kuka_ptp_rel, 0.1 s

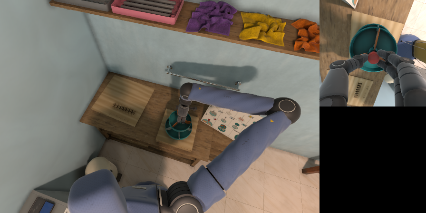R joints 121 58 -126 127 -74 7 -10, 598 -359 273, 0 0 -100, -97 26 0, 23, tips 0 -23 176, 15 22 178, -15 22 177. Torso joints 734. Base. Camera 108 -148 1371, 48 -5 -88, -11 -99 0

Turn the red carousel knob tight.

PTP_REL {A1 -0.10, A2 0.32, A3 0.22, A4 0.07, A5 -0.04, A6 0.00, A7 10.16}
GRIP(7.8)
